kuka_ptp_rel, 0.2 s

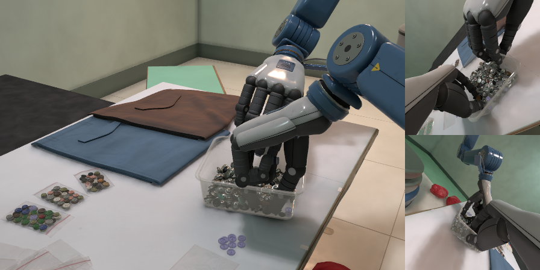R joints 77 21 -138 77 -151 -37 -157, 606 23 48, 5 45 -89, -28 86 42, 0, tips 21 57 177, 30 75 178, 5 77 177, -18 79 172, -40 74 155. L joints 4 26 -42 111 -12 -79 49, 555 166 26, -3 18 -98, -100 -7 2, 1, tips 32 -48 178, 30 -84 178, 8 -57 91, -14 -53 84, -30 -54 78. Torso joints 99. Camera 341 717 430, 46 -77 -44, -85 -52 1

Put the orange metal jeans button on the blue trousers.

L: PTP_REL {A1 0.08, A2 -0.08, A3 0.03, A4 0.18, A5 0.03, A6 -0.26, A7 -0.13}
L: GRIP(1.5)
